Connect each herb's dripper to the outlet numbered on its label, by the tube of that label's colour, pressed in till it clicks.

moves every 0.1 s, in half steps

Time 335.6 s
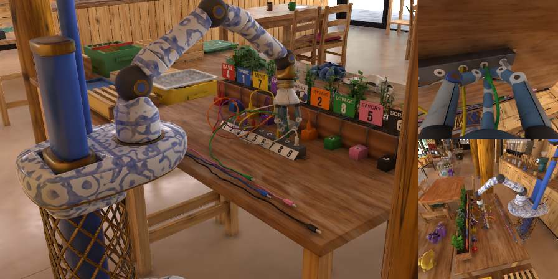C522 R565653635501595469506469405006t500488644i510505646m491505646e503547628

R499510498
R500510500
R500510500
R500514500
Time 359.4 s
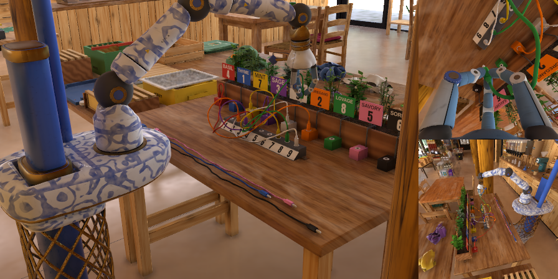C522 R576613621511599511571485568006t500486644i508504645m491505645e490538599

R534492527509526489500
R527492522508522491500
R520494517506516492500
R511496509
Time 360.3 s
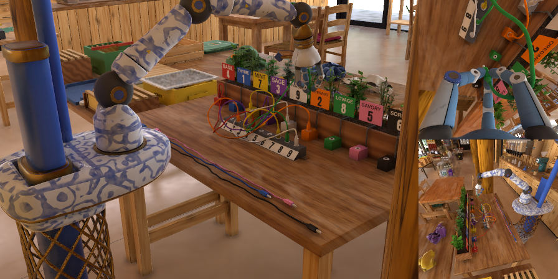C522 R582611626518597514579477556006t500486644i508504645m491505645e491540601

B515496500
B524493500
B530492499
B532491499
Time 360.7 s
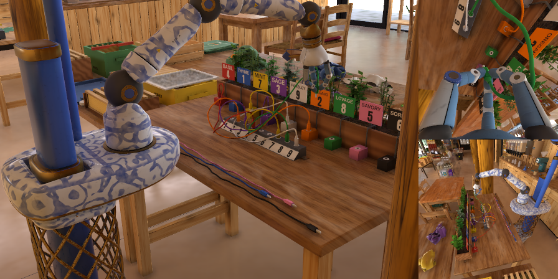C522 R590611629519597514579477556006t500486644i508504645m491505645e499540604

B529492500
B522493500
B513496500
hold
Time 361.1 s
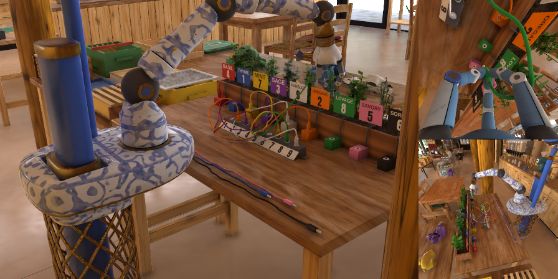C522 R600612632518597514579477556006t500486644i508504645m491505645e509540607

hold
hold
hold
hold
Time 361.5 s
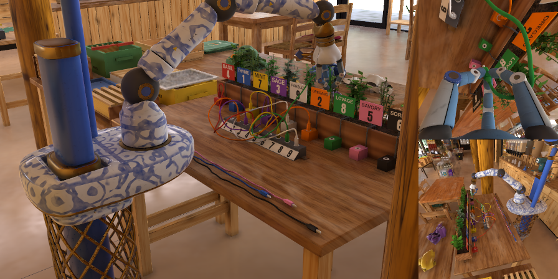C522 R600611632519597514579477556006t500486644i508504645m491505645e509540607

hold
R503520503
R507542505
R509564508
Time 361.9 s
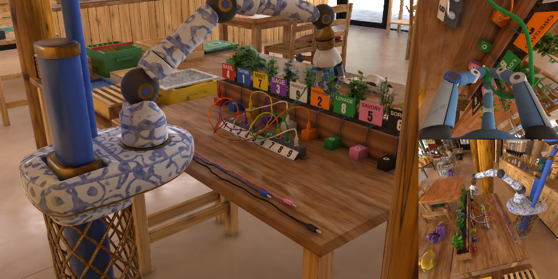C522 R600616632518597514579477556006t500486644i508504645m491505645e510542608

R512576508502500499500
R515590511
R515596511502500496500
R515590511503500495500
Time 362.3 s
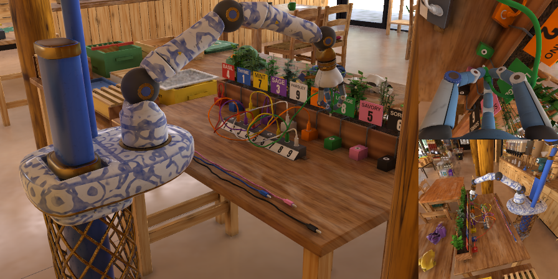C522 R604634635519597515579476556006t500486644i508504645m491505645e515549610

R513578512503500495500
R514562509503500495500
R512546508503500495500
R505524503
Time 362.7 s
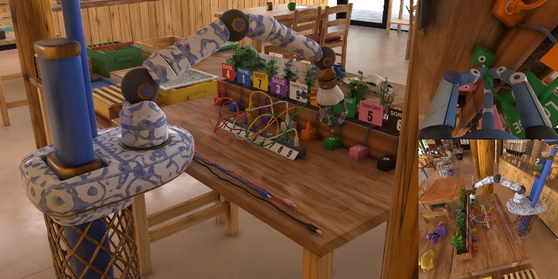C522 R606647637522596517578472556006t500486644i508504645m491505645e519556611

hold
R500498500502500499500
hold
hold
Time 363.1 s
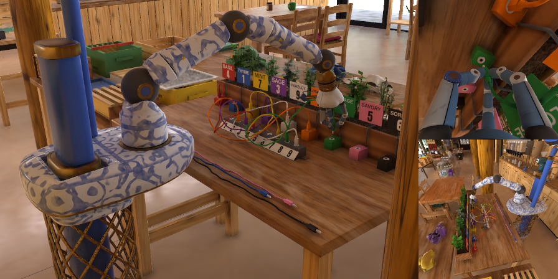C522 R607649637523596518578471555006t500486644i508504645m491505645e519557610

R494506500
R490512501
R493514501
R497514500
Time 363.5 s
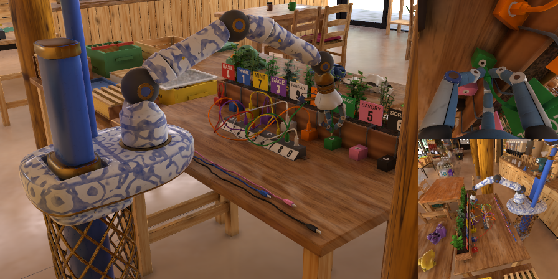C522 R605651637523596518578471556006t500486644i508504645m491505645e519556611

R500512500
R502510499
R503508500
R503508500
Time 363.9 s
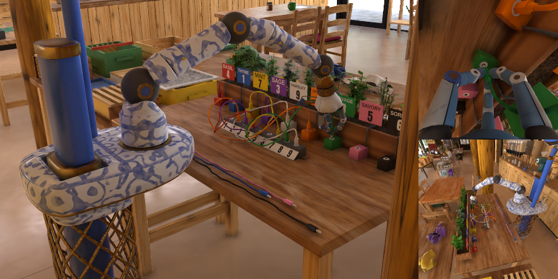C522 R606653637523596518578471555006t500486644i508504645m491505645e519558611

R500508500
R499510498
R500510500
R500512500
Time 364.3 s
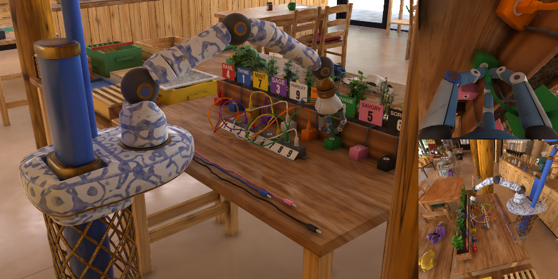C522 R606655637524596518578470555006t500486644i508504644m491505645e520559611

R500512500
hold
hold
hold
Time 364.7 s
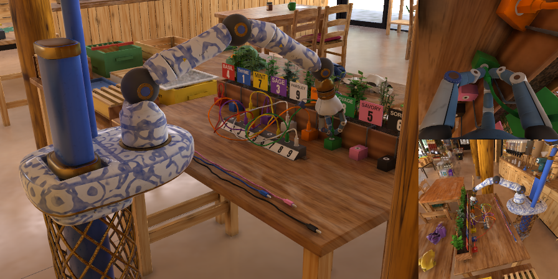C522 R606655637524596518578470555006t500486644i508504644m491505645e520559611

hold
R499510498
R499516498
R499520498
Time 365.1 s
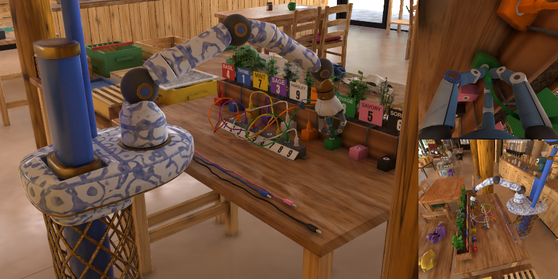C522 R606656637524595518578470555006t500486644i508505644m491505645e520559610

R499522498
R497526500
R497530500
R497534500
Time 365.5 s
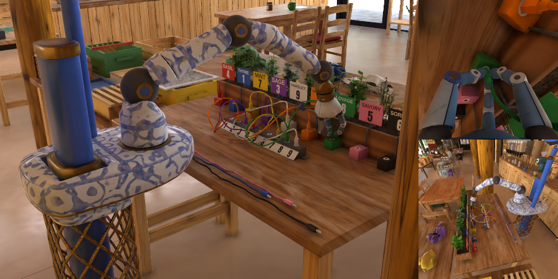C522 R606657637524595518578470555006t500487644i508505644m492506644e521560611

R497530497
hold
hold
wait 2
R500518500
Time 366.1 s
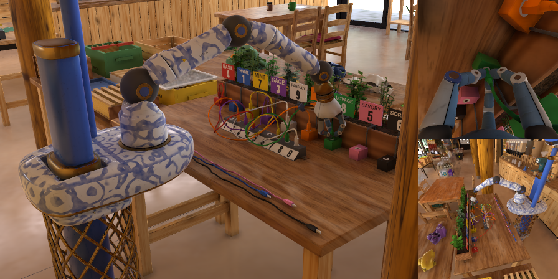C522 R606658637525595518578469555006t500488643i508506644m492507645e521560610

R500508500
R503500500
R503492500
hold
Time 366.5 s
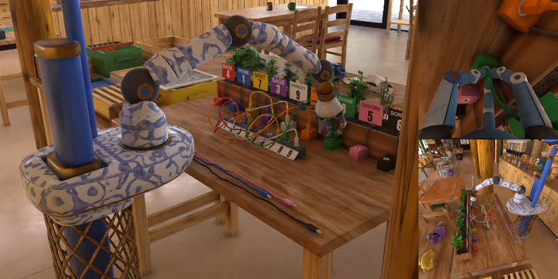C522 R606657637523596518578471555006t500487644i509505645m492505645e520560611

R500492500
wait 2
Rt500524484i467482469m532481469
Rt500506495i488493489m512493489
Rt500482502i516509501m484509501
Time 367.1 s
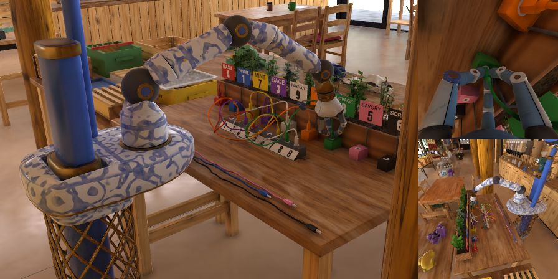C522 R606657637523596518578471556008t500484644i509504644m491505644e520560611

Rt500474502i526516502m474515502
Rt500473502i529519502m470518502
R499502498t500485501i525516500m482511501
Rt500496500i517511499m493504500
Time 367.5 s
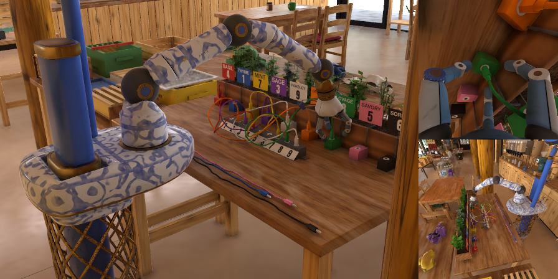C522 R606656637524596518578471555066t500458646i536521646m465520646e520559610

Ri511507499
Rt500502500m501500500
Ri503504500
R498486501498502501500i500503501
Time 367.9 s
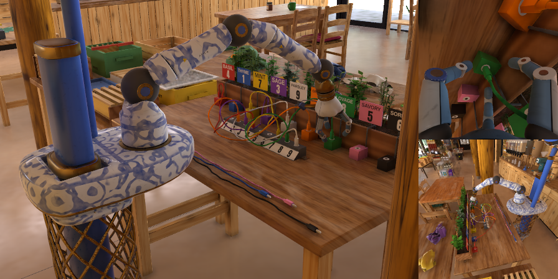C522 R606656637523596518578471556071t500459646i543523645m464521646e520559610

R493462498497502503500i498503501
R482438489492500509500i496502501
R465420475487500519500i495500501
R454402466484500524500i495498501
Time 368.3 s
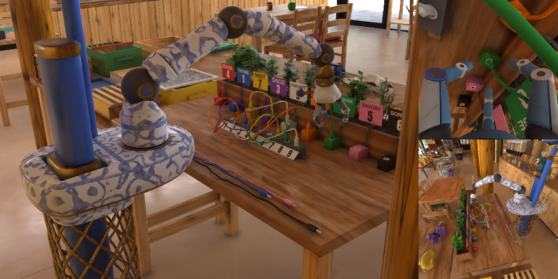C522 R601643633515598512580481557069t500460646i539525647m465521646e517553611

R451384465481500524500i495497501
R443378478486506520500i496497500
R431382499492516515500i497497500e448440513
R409404521495528510500e428428520
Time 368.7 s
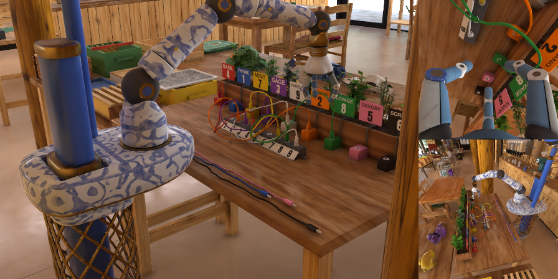C522 R587619630504600503586495551065t500460646i535521647m465521646e509542611

R391434539495536507500i500499500
R378464548497538505500
R372490550498538504500
R367504552498536504500
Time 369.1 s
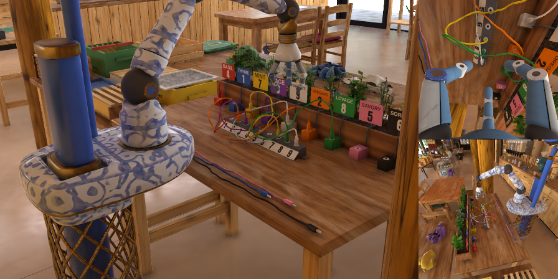C522 R562613640503600501596497526065t500460646i535521647m465521646e489527614

R366508553498536504500
R367508552498536504500
R370510552498536504500
R370510552500536503500
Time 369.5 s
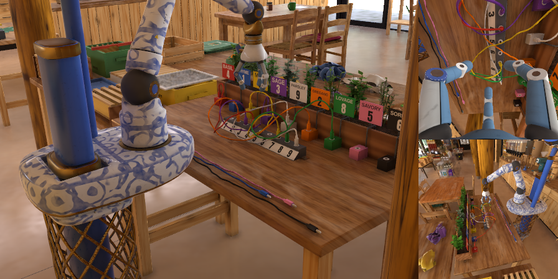C522 R534615652502600500600498500065t500460646i535521647m465521646e472518614

R370510552500534503500
R369510550501534504500
R370510552501536504500
R370508552501536504500
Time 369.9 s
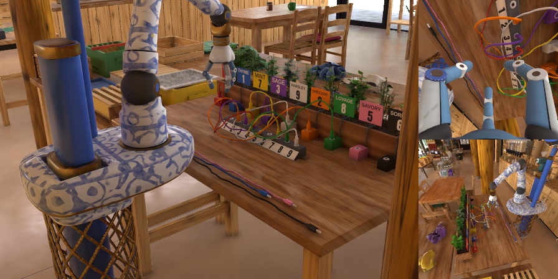C522 R507617663501600500597500475065t500460646i535521647m465521646e460514611

R370508552500536503500
R370510552500536503500
R372510550501534504500
R372510550501534504500
